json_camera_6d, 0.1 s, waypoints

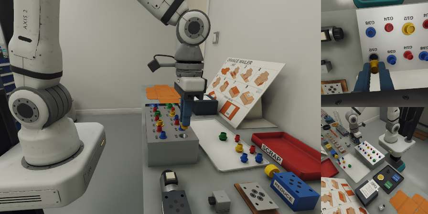R 67 34 443, -2 94 35, -11 -35 93, 14. Base. Camera 1114, 1 -94 -34
{"arm": {"position": [0.067, 0.034, 0.443], "rotation": [-0.993, 0.021, -0.115, -0.115, -0.345, 0.931], "gripper": 0.014}, "base": [0.000, 0.000, 0.000]}

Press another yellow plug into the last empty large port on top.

{"arm": {"position": [0.066, 0.034, 0.443], "rotation": [-0.993, 0.021, -0.112, -0.113, -0.341, 0.933], "gripper": 0.000}, "base": [0.000, 0.000, 0.000]}
